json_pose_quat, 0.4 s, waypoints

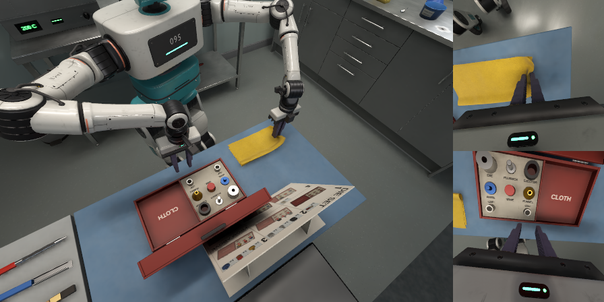R 372 -237 117, -3 -7 -100, -35 -93 8, 38. L 525 199 14, -1 -4 -100, 34 94 -4, 11. Base. Camera 725 -428 783, -34 43 -83, 76 64 2
{"right": {"position": [0.372, -0.237, 0.117], "rotation": [0.038, 0.983, -0.177, -0.006], "gripper": 0.038}, "left": {"position": [0.525, 0.199, 0.014], "rotation": [0.001, -0.173, -0.985, 0.020], "gripper": 0.011}, "base": [0.000, 0.000, 0.000]}

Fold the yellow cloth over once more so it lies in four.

{"left": {"position": [0.519, 0.185, 0.011], "rotation": [0.006, -0.173, -0.985, 0.020], "gripper": 0.006}}
